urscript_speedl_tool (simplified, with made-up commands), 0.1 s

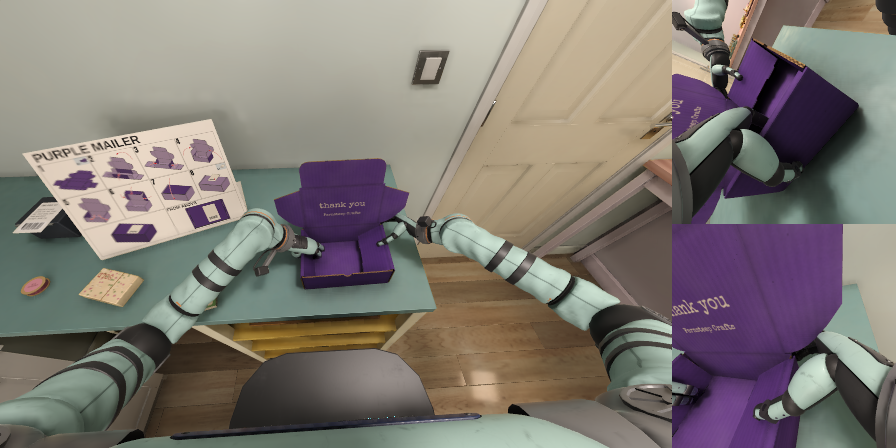R 120 515 367, -84 52 -14, -4 21 98, 66, tips 13 0 104, 18 78 105, 3 79 105. L -77 557 317, -4 97 22, -99 -2 -11, 22, tips 13 -22 103, 17 -56 104, 3 -57 104. Base. Head -3 49. Camera 581, 0 79 61, 100 0 0

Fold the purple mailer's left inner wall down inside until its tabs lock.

right: speedl(in_tool([0.000, 0.000, 0.000, 0.00, 0.00, 0.00]), a=5)
right: rq_move(95)
right: set_thumb([0.000, 0.000, 0.000])
right: set_index([0.000, 0.000, 0.000])
right: set_middle([0.000, 0.000, 0.000])
left: speedl(in_tool([0.001, 0.010, -0.002, 0.00, 0.00, 0.00]), a=5)
left: rq_move(255)
left: set_thumb([0.003, -0.012, -0.003])
left: set_index([0.002, 0.010, -0.001])
left: set_middle([0.000, 0.012, 0.001])
set_base([0.000, 0.000, 0.00])
set_head([0.00, 0.00])
